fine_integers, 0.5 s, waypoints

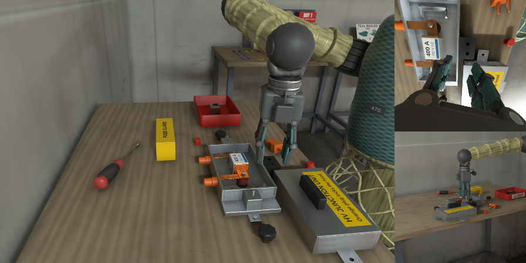R 719 105 90, 0 0 -100, -84 55 0, 44. Base. Camera 1116 522 409, -40 -80 -44, -90 44 2
71857,10471,9013,-14893,27603,18,4428,0,0,0

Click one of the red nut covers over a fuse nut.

59123,10600,7824,-17954,25724,98,4425,0,0,0
